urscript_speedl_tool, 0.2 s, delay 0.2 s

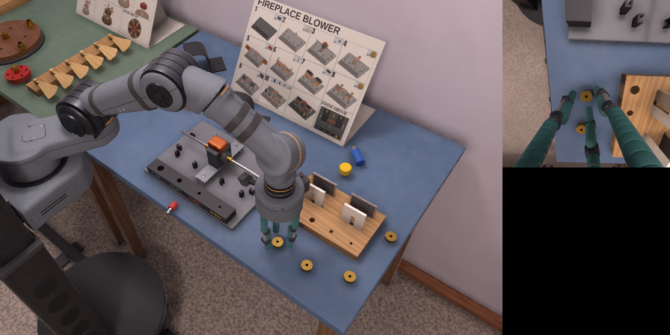R 31 908 555, -1 100 0, -11 0 99, 42. Base. Camera 940, -3 76 65, 100 3 0

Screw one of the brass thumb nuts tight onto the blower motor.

speedl(in_tool([-0.001, 0.000, 0.010, 0.00, 0.00, 0.00]), a=5)
rq_move(227)
set_base([0.000, 0.000, 0.00])
